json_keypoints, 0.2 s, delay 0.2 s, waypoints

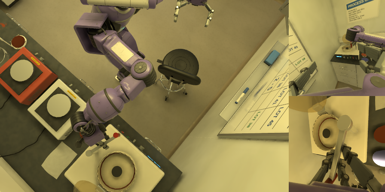R 480 -586 281, 48 -14 -87, -83 25 -50, 18. L 433 95 535, 42 -89 -17, -90 -43 -1, 128. Camera 600 -417 1285, -13 16 -98, 75 66 0
{"right": {"points": [422.4, -569.8, 385.3, 495.6, -591.2, 290.7, 463.7, -581.6, 271.6]}, "left": {"points": [382.2, 202.2, 556.0, 366.0, 63.9, 534.0, 499.8, 127.0, 536.0]}}

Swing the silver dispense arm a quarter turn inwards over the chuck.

{"right": {"points": [453.4, -565.1, 384.8, 516.3, -607.4, 290.1, 491.0, -589.8, 272.1]}, "left": {"points": [381.7, 201.9, 556.2, 365.4, 63.6, 534.3, 499.3, 126.7, 536.3]}}
